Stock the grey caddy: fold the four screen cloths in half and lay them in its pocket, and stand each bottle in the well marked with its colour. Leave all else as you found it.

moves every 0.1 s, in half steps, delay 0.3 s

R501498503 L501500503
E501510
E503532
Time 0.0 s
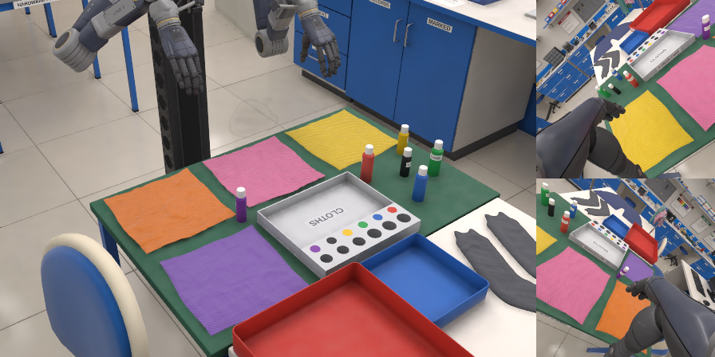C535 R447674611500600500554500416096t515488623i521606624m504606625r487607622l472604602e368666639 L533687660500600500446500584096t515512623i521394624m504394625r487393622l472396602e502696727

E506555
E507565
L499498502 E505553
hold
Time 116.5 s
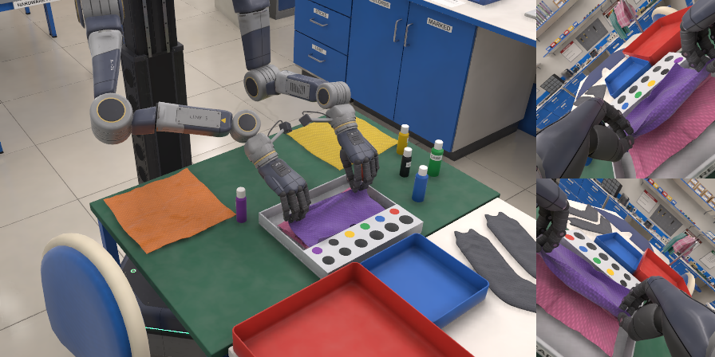C535 R515724535516598487568479430000t517545621i521559624m504559624r488556622l472558609e410668547 L553724563507598481455521587000t516457623i521443625m504443624r488448622l472446609e494698657

R490506515 L490508515
R494504508 L494504508
hold
hold
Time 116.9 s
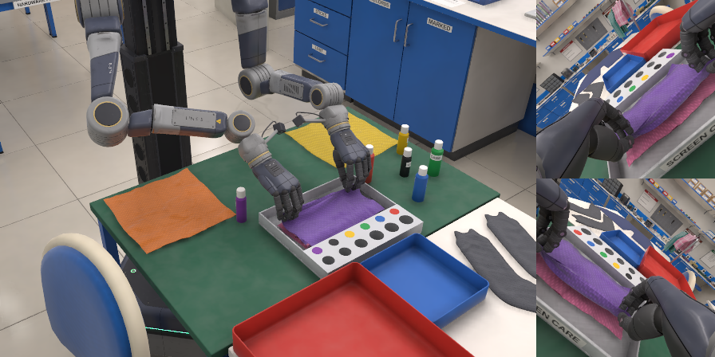C535 R512727539516598486568479430000t517545621i521559624m504559624r488556622l472558609e408671549 L549727567507598481455521587000t516457623i521443625m504443624r488448622l472446609e490699661

hold
Rt500503499i500496499m500499500r500501500l500501500 Lt500493498i499506498m500501500r500499500l500498500
Rt499494501i500502500m500503500r500506500l500506500 Lt500503500i500499499m500496500r499492501l499493501
Rt499483503i500508501m500508501r500512500l500510500 Lt499514501i500491500m500490501r500489500l500486500
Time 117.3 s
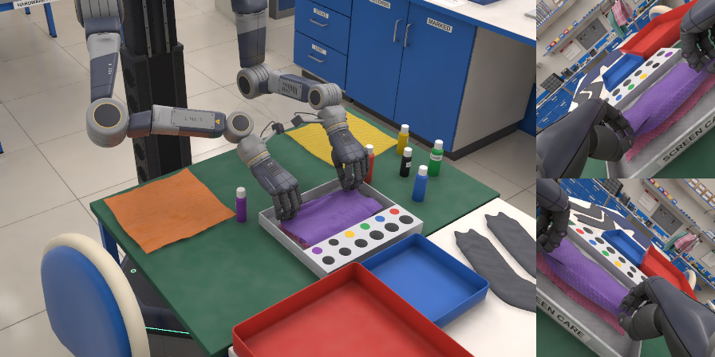C535 R512727540516598487568479430000t517545621i521559624m504559624r488556622l472558609e408671549 L549727567507598481455521587000t516457623i521443625m504443624r488447622l472446609e490699662

Rt499481503i500511501m500510501r500512500 Lt499518501i500488500m500489500r500486500
Ri500508501r500508500l501509500 Lm500492501r500489499
Rm500503500 Ll501494500
hold
Rl500501500
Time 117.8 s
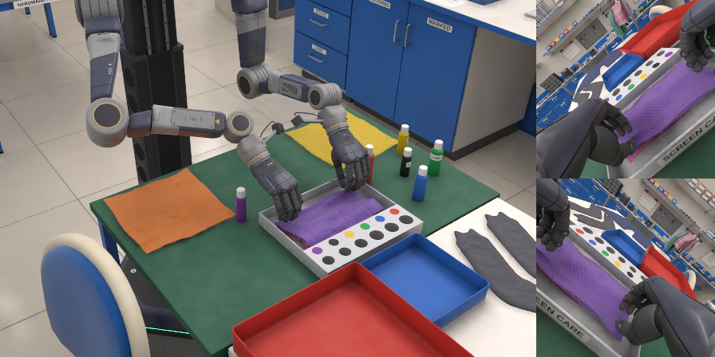C535 R511727540516598487568479430024t515529624i521567625m504568625r488568622l472567609e408671549 L549727567507598481455521587023t515471624i521434625m504433625r488434622l472433609e490699662

hold
hold
hold
hold
R498484503502500501500 L498484503502500501500
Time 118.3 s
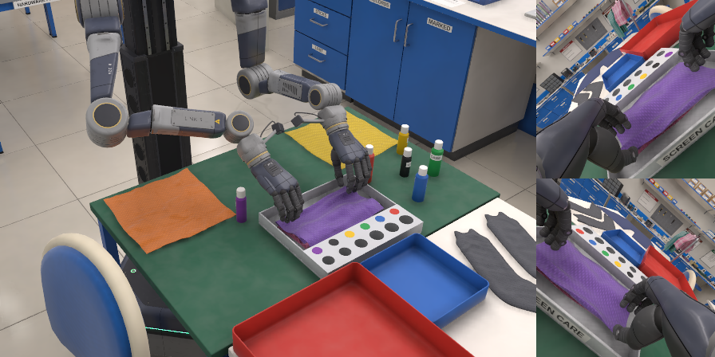C535 R511727540516598487568479430029t515525625i521569626m504569625r488569622l473572609e408671549 L549727567507598481455521587030t515476624i521431625m504431626r487430621l473428610e490699662

R498468503503500502500t500496500i500504500m500503500r500504500l500503500 L498468503t500504500i500496500m500495499r500496500l500496500
R495452504505500503500t500488500i500512500m500512500r500512500l500509500e504474481 L495452504503500502500t500513500i500487500m500487499r500487500l500490500
R491442506507500505500t500480500i500519500m500519500r500517500l500516500e504468478 L493442507507500505500t500521500i500480500m500483500r501485501l500484500
R486436510508500506500t500481500i500519500m500518500r500515501l500517499e501468478 L487436508510500507500t500519500i500482500m500482500r500484501l500485499
R482440512510500507500m500512500r500512500 L481438509511500508500r500488500
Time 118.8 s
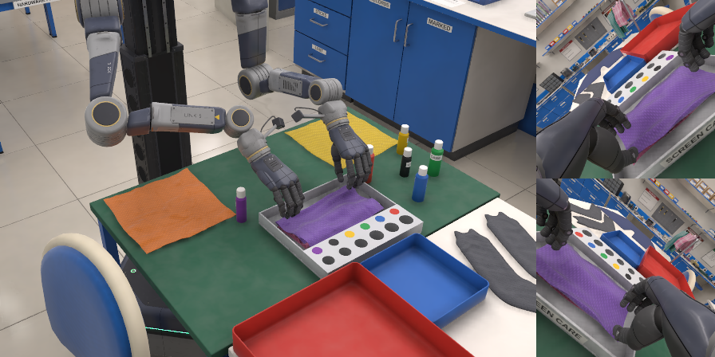C535 R511721540515598489568482429038t515521625i521574626m504574625r488574622l473575609e408668547 L549721568506598482455519587040t515480624i521426625m504425625r487425621l473424610e491699660

R477448511509500509500 L476446510510500507500l500495498
R474454509507500507500r500504499l500503499 L476456510508500506500
R478466506507500505500 L480466508507500505500l500497499
R484478506505500503500 L484476506505500503500
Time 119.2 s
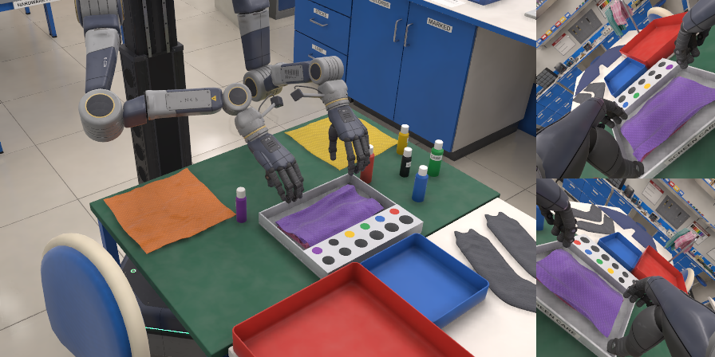C535 R507708543510599495569490428075t515502625i521592626m504592626r487591622l472592608e407662543 L545708570501599489454510588076t515499624i521408625m504408625r487408622l473409609e496698655

R492488504 L489488505
L496496502
hold
hold
